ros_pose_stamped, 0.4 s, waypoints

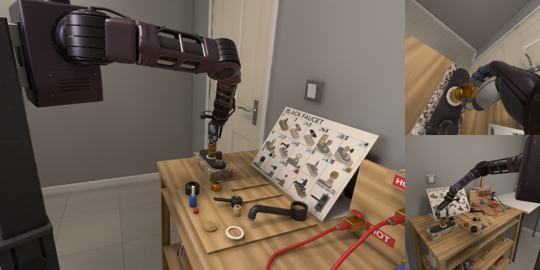R 567 -35 127, -2 -3 -100, 53 85 -4, 37, tips 13 16 104, 18 65 105, 3 65 105, -11 64 103, -23 66 92. Base. Camera -127 -720 474, 64 70 -31, 74 -67 3
pose: {position: {x: 0.5670, y: -0.0353, z: 0.1271}, orientation: {x: -0.274, y: -0.962, z: 0.018, w: 0.007}}
gripper: {position: 0.0369}
thumb: {thumb_x: 0.0129, thumb_y: 0.0155, thumb_z: 0.1042}
index: {index_x: 0.0179, index_y: 0.0647, index_z: 0.1052}
middle: {middle_x: 0.0033, middle_y: 0.0653, middle_z: 0.1053}
ring: {ring_x: -0.0105, ring_y: 0.0645, ring_z: 0.1026}
little: {little_x: -0.0232, little_y: 0.0661, little_z: 0.0919}
base: {forward: 0.0000, left: 0.0000, turn_left: 0.000}

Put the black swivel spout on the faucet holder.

pose: {position: {x: 0.5652, y: -0.0420, z: 0.1516}, orientation: {x: -0.502, y: -0.863, z: 0.044, w: 0.017}}
gripper: {position: 0.0365}
thumb: {thumb_x: 0.0129, thumb_y: 0.0145, thumb_z: 0.1042}
index: {index_x: 0.0179, index_y: 0.0637, index_z: 0.1052}
middle: {middle_x: 0.0033, middle_y: 0.0643, middle_z: 0.1053}
ring: {ring_x: -0.0105, ring_y: 0.0642, ring_z: 0.1025}
little: {little_x: -0.0237, little_y: 0.0659, little_z: 0.0920}
base: {forward: 0.0002, left: 0.0000, turn_left: 0.000}
